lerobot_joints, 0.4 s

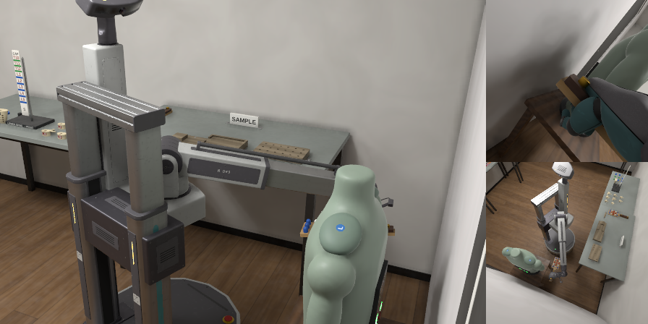R joints 43 79 266 -61 -85 105, 470 -645 685, -24 -33 -92, -69 -61 39, 0, tips 17 47 112, 19 31 74, 5 28 75, -5 28 67, -13 24 79. Torso joints 465. Base. Camera -989 -1329 1673, 67 62 -40, 69 -73 2
{"j1.pos": 43.2, "j2.pos": 79.0, "j3.pos": 265.9, "j4.pos": -60.8, "j5.pos": -85.3, "j6.pos": 105.4, "grip.pos": 0, "thumb_x.pos": 16.7, "thumb_y.pos": 46.8, "thumb_z.pos": 112.2, "index_x.pos": 19.0, "index_y.pos": 31.1, "index_z.pos": 73.7, "middle_x.pos": 5.4, "middle_y.pos": 28.4, "middle_z.pos": 74.5, "ring_x.pos": -5.4, "ring_y.pos": 28.4, "ring_z.pos": 67.0, "little_x.pos": -13.3, "little_y.pos": 24.1, "little_z.pos": 79.3, "t1.pos": 465.5, "forward.pos": 0.0, "left.pos": 0.0, "turn_left.pos": 0.0}

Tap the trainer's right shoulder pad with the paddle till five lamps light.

{"j1.pos": 39.2, "j2.pos": 86.1, "j3.pos": 209.3, "j4.pos": -66.7, "j5.pos": -90.5, "j6.pos": 75.6, "grip.pos": 0, "thumb_x.pos": 16.6, "thumb_y.pos": 49.9, "thumb_z.pos": 110.9, "index_x.pos": 19.0, "index_y.pos": 32.1, "index_z.pos": 73.7, "middle_x.pos": 5.5, "middle_y.pos": 28.3, "middle_z.pos": 74.3, "ring_x.pos": -5.1, "ring_y.pos": 29.6, "ring_z.pos": 61.8, "little_x.pos": -11.9, "little_y.pos": 23.3, "little_z.pos": 77.4, "t1.pos": 465.6, "forward.pos": 0.0, "left.pos": 0.0, "turn_left.pos": 0.0}
